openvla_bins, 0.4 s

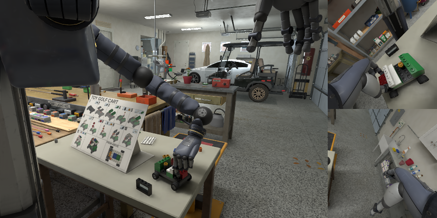R 218 -124 381, -1 97 25, 92 -9 39, 96, tips 15 -12 123, 21 106 124, 4 106 125, -13 107 122, -28 104 102. L 66 231 707, -1 97 25, 66 -18 73, 15, tips 14 -26 124, 15 -67 125, 7 -45 62, -10 -43 56, -22 -41 51. Base. Camera 458, 1 -97 -25

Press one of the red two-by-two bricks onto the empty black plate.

128 128 128 128 128 128 255 128 128 128 128 128 128 128 128 128 128 128 128 128 128 128 128 128 128 128 128 128 0 127 130 129 128 126 129 128 128 128 128 128 128 128 128 128 128 128 128
